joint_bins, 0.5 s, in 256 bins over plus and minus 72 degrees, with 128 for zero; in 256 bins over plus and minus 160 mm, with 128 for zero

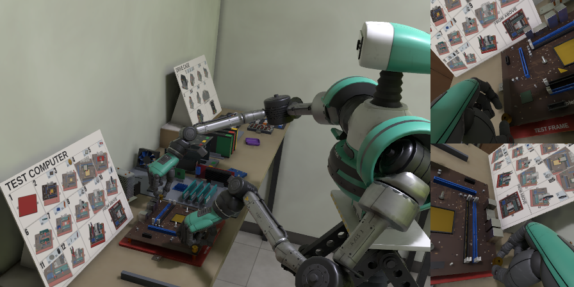R joints 67 51 -79 73 99 -41 -34, 586 -247 875, 3 3 -100, 71 70 4, 4, tips 15 32 124, 16 58 125, 7 45 63, -10 43 55, -22 42 51. L joints 33 23 -58 109 4 -86 62, 452 20 870, 2 -1 -100, -100 -3 -2, 10, tips 17 -29 106, 17 -65 107, 6 -43 74, -10 -40 66, -21 -39 60. Torso joints 318. Base. Camera 434 1057 1565, -1 -94 -35, -99 -3 10

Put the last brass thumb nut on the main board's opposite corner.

127 127 128 127 128 128 126 4 128 122 129 126 135 130 128 128 128 128 128 128 128 128 128 128 128 128 128 128 128 128 28 128 128 128 128 128 128 128 128 128 128 128 128 128 128 128 128 128 128 128
